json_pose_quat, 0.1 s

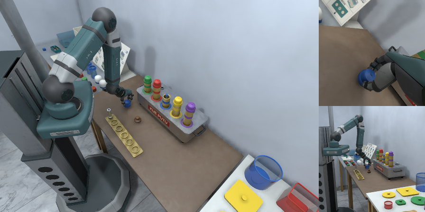R 315 285 45, 0 0 -100, 69 72 0, 34, tips 15 21 124, 24 70 126, 6 70 125. Camera 330 -589 900, 17 68 -72, 98 -18 6
{"arm": {"position": [0.315, 0.285, 0.045], "rotation": [0.000, 0.374, 0.928, -0.002], "gripper": 0.034, "thumb": [0.015, 0.021, 0.124], "index": [0.024, 0.070, 0.126], "middle": [0.006, 0.070, 0.125]}}

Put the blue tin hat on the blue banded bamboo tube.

{"arm": {"position": [0.316, 0.284, 0.089], "rotation": [0.000, 0.378, 0.926, -0.002], "gripper": 0.020, "thumb": [0.016, 0.032, 0.122], "index": [0.023, 0.063, 0.124], "middle": [0.006, 0.065, 0.124]}}
